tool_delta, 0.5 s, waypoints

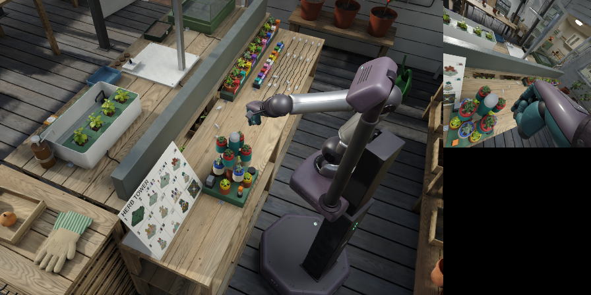R 144 1021 1022, -7 100 6, -45 -9 89, 0, tips 21 43 81, 18 45 123, 6 43 75, -10 40 66, -22 39 59. Base. Camera 1461, 2 75 66, 100 -3 0

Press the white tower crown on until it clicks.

R475483477510495499500t501501500i500502500m500500500r500500500l500500500 B500500500
